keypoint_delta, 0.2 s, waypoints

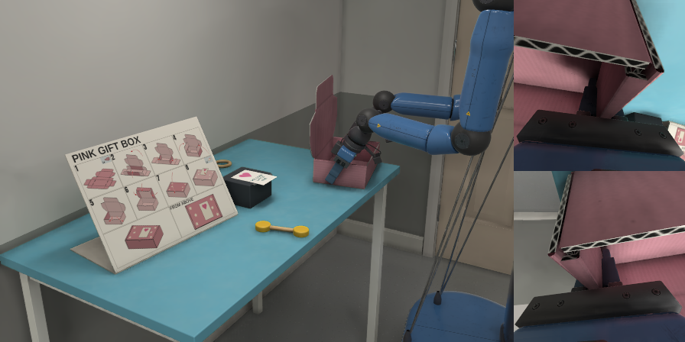R 313 670 1936, -47 87 17, -35 0 -94, 14. L 223 671 1708, -45 88 17, -35 0 -94, 13. Base. Camera 697, -1 35 94, 100 2 0

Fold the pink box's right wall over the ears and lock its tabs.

R500500500503499514493499486 L501500500493500486503500514 B500500500
